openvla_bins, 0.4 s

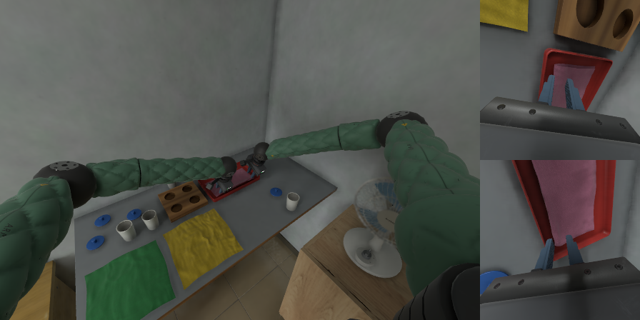R 60 77 1067, -23 56 79, -54 -75 38, 25. L -103 145 969, -23 56 80, -54 -75 38, 22. Base. Camera 743, 0 -81 -59

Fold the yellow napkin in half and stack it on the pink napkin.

123 129 82 108 137 115 80 123 129 83 108 137 117 80 128 128 128
